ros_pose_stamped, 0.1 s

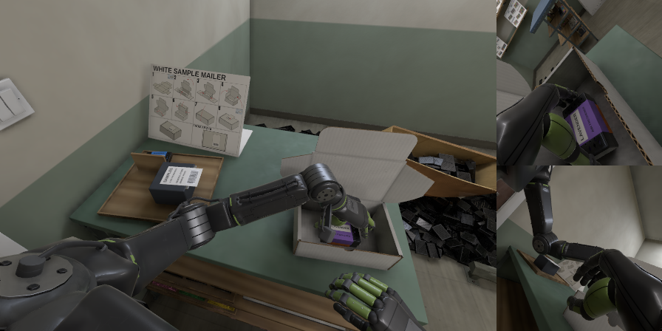R 278 -64 956, 25 78 -57, 17 54 82, 26, tips 15 26 124, 21 67 125, 4 67 125, -12 68 122, -27 71 110. L 486 -59 887, 17 6 -98, -28 96 1, 96, tips 15 18 121, 21 -110 123, 4 -107 125, -13 -106 122, -28 -104 102. Base. Head 26 44. Camera 96 35 1432, 64 32 -70, 44 -90 0
right_pose: {position: {x: 0.2776, y: -0.0638, z: 0.9555}, orientation: {x: 0.137, y: 0.875, z: 0.458, w: 0.072}}
right_gripper: {position: 0.0260}
right_thumb: {thumb_x: 0.0153, thumb_y: 0.0262, thumb_z: 0.1242}
right_index: {index_x: 0.0213, index_y: 0.0670, index_z: 0.1253}
right_middle: {middle_x: 0.0037, middle_y: 0.0675, middle_z: 0.1252}
right_ring: {ring_x: -0.0123, ring_y: 0.0676, ring_z: 0.1216}
right_little: {little_x: -0.0272, little_y: 0.0705, little_z: 0.1096}
left_pose: {position: {x: 0.4861, y: -0.0587, z: 0.8866}, orientation: {x: -0.138, y: 0.986, z: 0.018, w: 0.087}}
left_gripper: {position: 0.0960}
left_thumb: {thumb_x: 0.0151, thumb_y: 0.0183, thumb_z: 0.1207}
left_index: {index_x: 0.0212, index_y: -0.1097, index_z: 0.1226}
left_middle: {middle_x: 0.0045, middle_y: -0.1070, middle_z: 0.1247}
left_ring: {ring_x: -0.0132, ring_y: -0.1059, ring_z: 0.1215}
left_little: {little_x: -0.0284, little_y: -0.1042, little_z: 0.1024}
base: {forward: 0.0000, left: 0.0000, turn_left: 0.000}
head: {pan: 0.455, tilt: 0.769}

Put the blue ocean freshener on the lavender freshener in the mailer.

right_pose: {position: {x: 0.2773, y: -0.0640, z: 0.9556}, orientation: {x: 0.136, y: 0.876, z: 0.458, w: 0.072}}
right_gripper: {position: 0.0264}
right_thumb: {thumb_x: 0.0153, thumb_y: 0.0259, thumb_z: 0.1243}
right_index: {index_x: 0.0213, index_y: 0.0672, index_z: 0.1253}
right_middle: {middle_x: 0.0037, middle_y: 0.0676, middle_z: 0.1253}
right_little: {little_x: -0.0272, little_y: 0.0703, little_z: 0.1096}
left_pose: {position: {x: 0.4859, y: -0.0591, z: 0.8894}, orientation: {x: -0.138, y: 0.986, z: 0.017, w: 0.087}}
left_thumb: {thumb_x: 0.0151, thumb_y: 0.0153, thumb_z: 0.1217}
left_index: {index_x: 0.0212, index_y: -0.1077, index_z: 0.1236}
left_middle: {middle_x: 0.0045, middle_y: -0.1092, middle_z: 0.1243}
left_ring: {ring_x: -0.0129, ring_y: -0.1086, ring_z: 0.1212}
left_little: {little_x: -0.0284, little_y: -0.1062, little_z: 0.1014}
head: {pan: 0.453, tilt: 0.769}
